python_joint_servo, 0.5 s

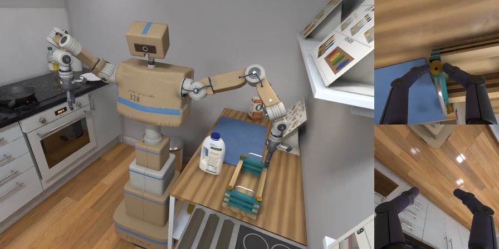R joints 151 45 -118 124 -84 42 123, 294 -311 331, 1 0 -100, 80 61 0, 62, tips 0 -40 146, 0 39 147. L joints 17 120 -73 87 -37 31 -117, 85 710 128, 0 0 -100, 96 -27 0, 19, tips 0 18 146, 0 -18 146. Torso joints 536. Base. Camera 1076 543 837, -83 -24 -50, -32 94 7
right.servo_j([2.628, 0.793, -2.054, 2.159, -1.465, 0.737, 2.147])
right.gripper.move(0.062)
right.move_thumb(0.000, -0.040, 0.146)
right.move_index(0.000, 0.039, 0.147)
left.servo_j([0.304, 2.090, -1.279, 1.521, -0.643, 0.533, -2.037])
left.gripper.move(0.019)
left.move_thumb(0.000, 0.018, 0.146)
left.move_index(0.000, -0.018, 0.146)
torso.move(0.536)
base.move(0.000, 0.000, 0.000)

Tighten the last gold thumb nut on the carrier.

right.servo_j([2.626, 0.793, -2.054, 2.160, -1.463, 0.734, 2.149])
left.servo_j([0.171, 2.116, -1.287, 1.536, -0.473, 0.571, -2.695])
left.gripper.move(0.004)
left.move_thumb(0.000, 0.007, 0.142)
left.move_index(0.000, 0.000, 0.139)
torso.move(0.537)
